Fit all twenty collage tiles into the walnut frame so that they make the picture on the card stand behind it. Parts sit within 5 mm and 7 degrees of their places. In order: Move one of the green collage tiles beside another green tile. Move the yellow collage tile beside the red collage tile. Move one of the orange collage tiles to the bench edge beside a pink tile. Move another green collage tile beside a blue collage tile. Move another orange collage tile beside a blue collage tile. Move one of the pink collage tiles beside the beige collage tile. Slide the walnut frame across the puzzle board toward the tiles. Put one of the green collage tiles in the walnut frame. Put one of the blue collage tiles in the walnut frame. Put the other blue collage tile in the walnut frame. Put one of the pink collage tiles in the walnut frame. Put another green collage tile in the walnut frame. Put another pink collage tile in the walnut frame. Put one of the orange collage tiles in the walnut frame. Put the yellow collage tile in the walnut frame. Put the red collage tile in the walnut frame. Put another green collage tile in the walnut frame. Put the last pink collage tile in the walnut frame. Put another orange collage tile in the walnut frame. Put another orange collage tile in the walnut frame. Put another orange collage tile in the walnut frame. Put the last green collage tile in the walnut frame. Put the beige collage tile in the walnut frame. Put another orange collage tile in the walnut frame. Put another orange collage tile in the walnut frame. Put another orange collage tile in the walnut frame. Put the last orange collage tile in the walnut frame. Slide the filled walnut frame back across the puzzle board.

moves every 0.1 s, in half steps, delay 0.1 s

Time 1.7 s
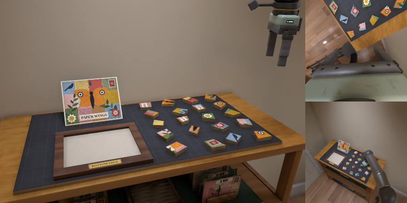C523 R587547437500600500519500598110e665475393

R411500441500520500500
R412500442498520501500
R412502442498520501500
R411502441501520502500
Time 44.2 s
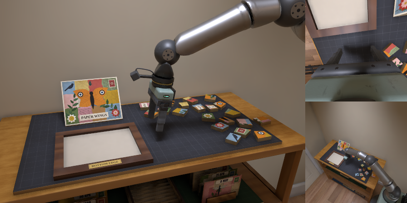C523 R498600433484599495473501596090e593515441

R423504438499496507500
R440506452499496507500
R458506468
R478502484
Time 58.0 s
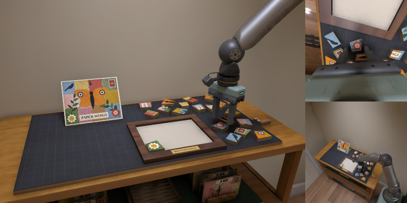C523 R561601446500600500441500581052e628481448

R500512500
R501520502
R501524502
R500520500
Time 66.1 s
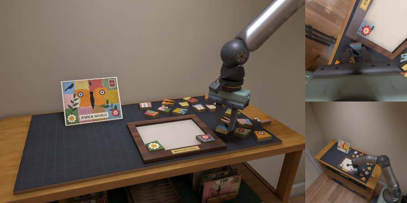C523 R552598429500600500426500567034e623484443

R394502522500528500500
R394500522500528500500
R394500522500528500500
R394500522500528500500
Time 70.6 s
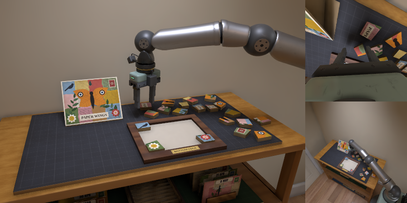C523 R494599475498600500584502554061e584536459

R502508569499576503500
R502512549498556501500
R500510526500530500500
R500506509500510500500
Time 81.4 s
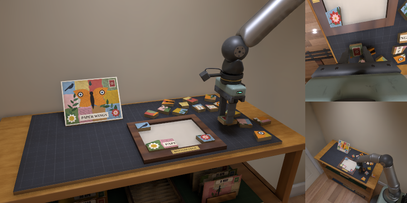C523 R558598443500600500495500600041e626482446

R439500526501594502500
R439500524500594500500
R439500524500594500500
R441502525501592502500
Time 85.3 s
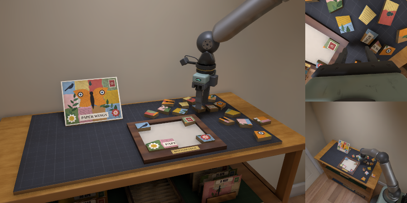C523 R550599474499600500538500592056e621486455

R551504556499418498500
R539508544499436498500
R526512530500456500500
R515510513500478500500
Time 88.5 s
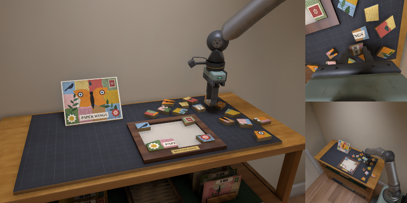C523 R556598476500600500487500599041e625484460

R449498409
R445500404
R445500404498498501500
R447500403
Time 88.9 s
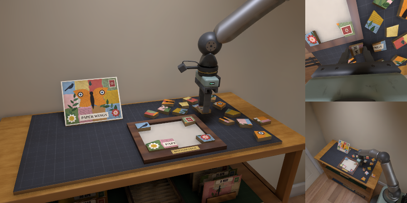C523 R543598453500600500486500599041e618488452

R447502403
R447502403
R445500404500498500500
R446502406
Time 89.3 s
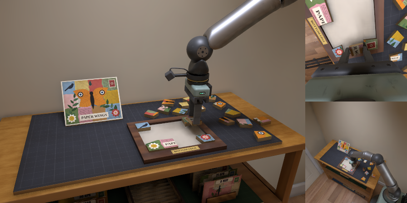C523 R532598434500600500486500599041e610494443

R450504410
R461508430
R472512451
R485510476
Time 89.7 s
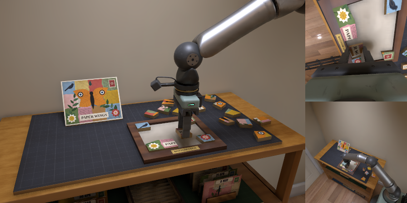C523 R523599419500600500486500599041e603503435

R496504491
hold
hold
R500506500
R500510500500498500500
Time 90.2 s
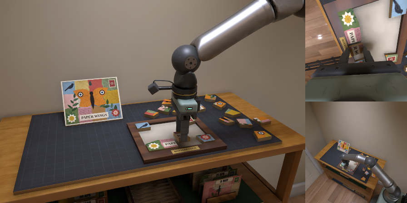C523 R523600417500600500486500599041e603503435

R500516500
R500518500
R497516497
R495512493
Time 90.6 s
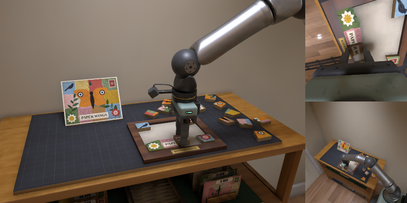C523 R523604417500600500485500599041e601505434

R498508494
hold
R500502500
R500504500500500500506
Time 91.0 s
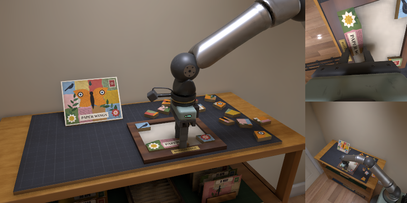C523 R522605416500600500485500599041e601506434

R500502500
hold
hold
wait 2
R500494500
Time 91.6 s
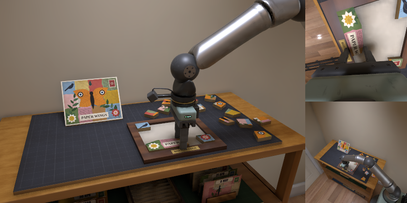C523 R522605416500600500485500599047e601506434

R501488502
R507478506500504500500
R515470515500508500509
R536472537500516500500
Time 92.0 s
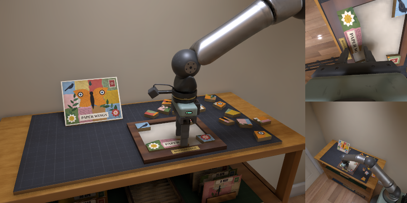C523 R524601418500600500488500599047e603503435

R555482557500524500500
R569492568500530500500
R576498574500534500500
R577500578500536500500
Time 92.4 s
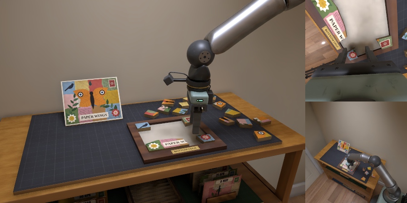C523 R538599432500600500509500600056e614491440

R578500579500536500500
R577500578501536497500
R578498579501536497500
R577500578500536500500
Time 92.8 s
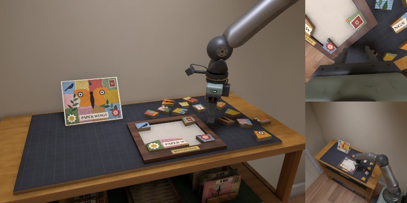C523 R555599450500600500537500593056e625483445

R577500578500536500500
R575502577502534499500
R570504572502532499500
R557508556499526498500
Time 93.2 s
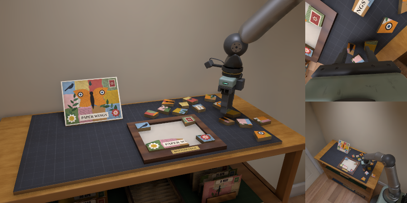C523 R572599466499600500560500580056e635478450

R539510540499518498500
R520510522
R508506508500502500500
hold
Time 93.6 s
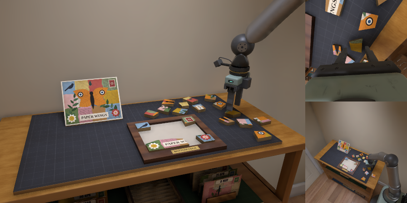C523 R578601472500600500566500575056e637477452

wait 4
R499500498
hold
hold
hold
R500504500
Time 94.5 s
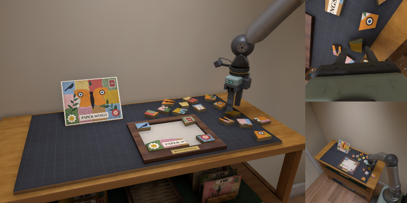C523 R577601472500600500566500575056e637477452

R500510500
R502520499
R502526499
R500522500
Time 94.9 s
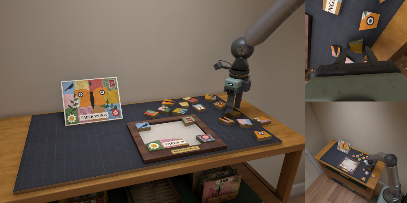C523 R578605471500600500566500575056e634478452

R500514500
hold
R500502500
R500500500500502500483
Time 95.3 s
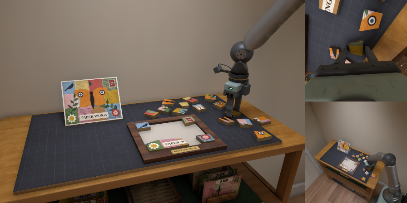C523 R577607471500600500566500575056e633479452

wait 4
R500500500500500500497
hold
hold
R500494500
R500484500
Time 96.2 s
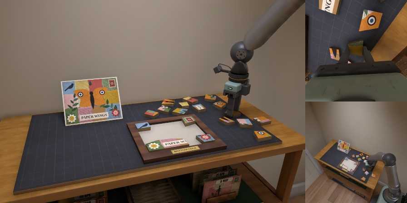C523 R578607471500600500567500574042e633479452

R497470497
R488460492500504500500
R468464477500510500500
R446476460500516500500
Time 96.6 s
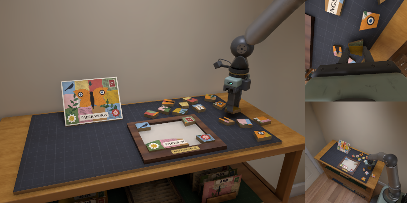C523 R576600470500600500569500573042e636477450

R426490445502522499500
R416498438500528500500
R411502436500528500500
R409500437500528500500
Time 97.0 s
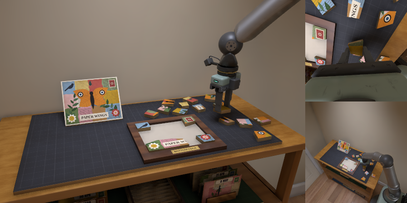C523 R557598456500600500582500557042e626483444

R411502436500528500500
R417506440501526502500
R436510454499520503500
R455510467498514501500
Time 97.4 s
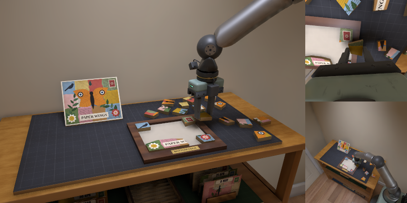C523 R540598445500600500591499542042e615491436

R476508484
R491506495501502502500
hold
hold
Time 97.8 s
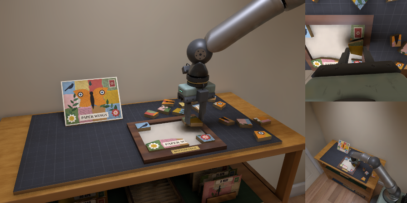C523 R536600441500600500593500538042e612493435

R500500500
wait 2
R500504500
R503510501
R503516501
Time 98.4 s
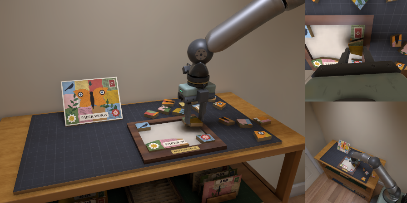C523 R536601441500600500593500538042e612494435

R501518502
R502516504
R503512507
R503508507
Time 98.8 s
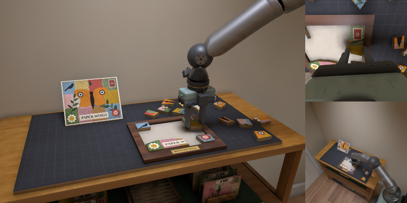C523 R536604442500600500593500538042e611495435

hold
R500502500
R500502500500500500506
hold
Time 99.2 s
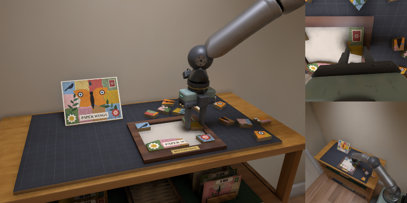C523 R537605443500600500593500538042e611495435

hold
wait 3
R500496500
R500490500
R499478507500494500500
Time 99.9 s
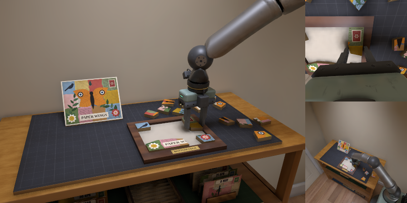C523 R537605443500600500593500538048e611494436

R497470519500484500500
R497474543500462500500
R496482567500440500500
R494492587499422498500
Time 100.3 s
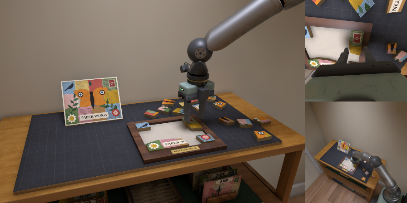C523 R536599449499600500583500556048e612492442

R494498596499414498500
R493502599500410500500
R493500599500410500500
R494502596500412500500
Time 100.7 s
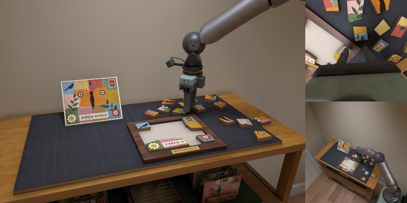C523 R535598471500600500531500595048e611494457

R493506590500416500500
R496508571500434500500
R497512547500456500500
R497510523500476500500
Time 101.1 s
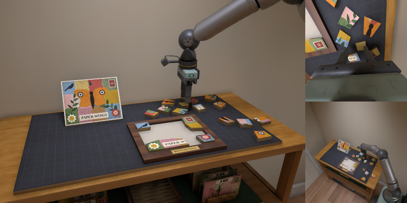C523 R534600488500600500477500597048e610498469

R498504510
R500502500
R502502499
R502502499500500500500
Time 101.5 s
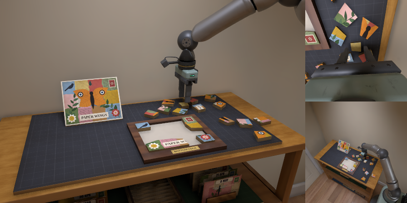C523 R533601490500600500470500595048e609498469

R500500500
hold
R500504500
R502510499
R502520499
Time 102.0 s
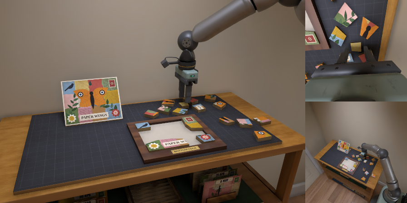C523 R533602490500600500470500595048e609498469

R500526500
R500522500
R500512500
R500506500
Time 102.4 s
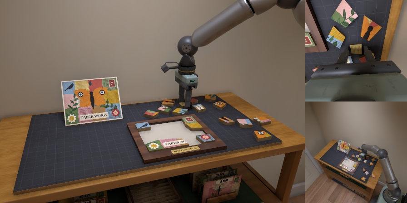C523 R534606490500600500470500595048e607500470

hold
hold
R502500499500500500484
hold
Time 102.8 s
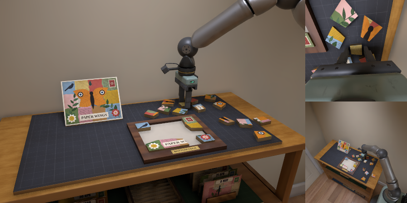C523 R534607490500600500470500595048e607500470

hold
hold
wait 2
R500492500
R498482501
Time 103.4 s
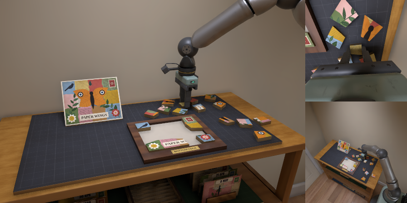C523 R534606490500600500470500595035e608500470

R496468495
R489458485
R474464461
R460480437
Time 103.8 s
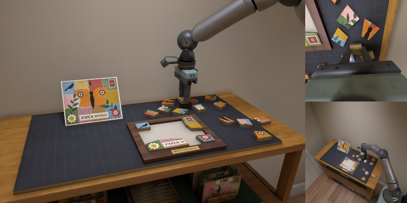C523 R531599486500600500470500595035e609498467

R446494416
R440498406
R436500403
R437502405
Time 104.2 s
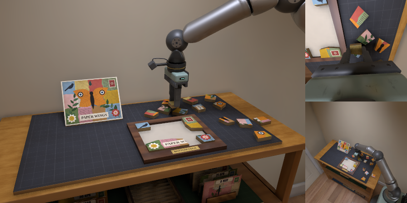C523 R518598467501600500470500595035e601505459

R439504404
R441504410
R453508427
R466512447
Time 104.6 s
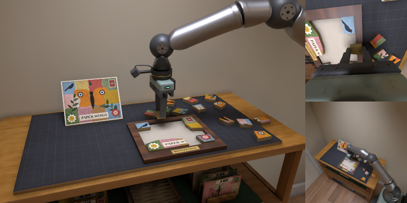C523 R506599447501600500470500595035e593516449

R482510473
R492506491
hold
hold
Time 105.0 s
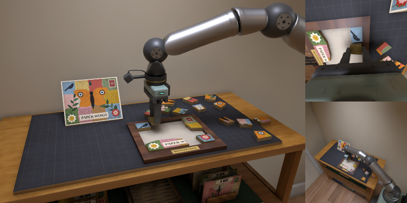C523 R503600444500600500470500595035e591519448

hold
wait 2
R503504501
R503510503
R502514504
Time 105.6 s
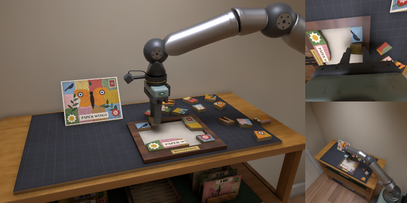C523 R504601444500600500470500595035e591519448

R499518503
R494516502
R493512503
R494508502
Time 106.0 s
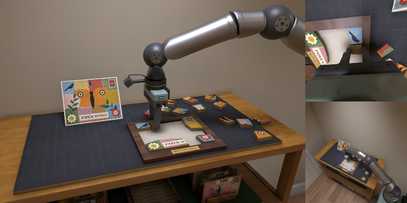C523 R503604445500600500470500595035e589521448

R498506501
hold
R500502500500500500510
R500502500500500500506
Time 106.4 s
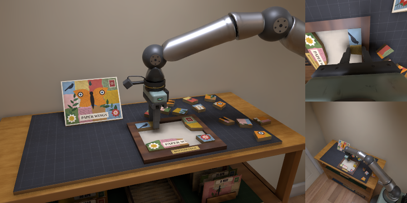C523 R503605445500600500470500595039e589522448

hold
R500500500
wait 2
R500494500
R501488502
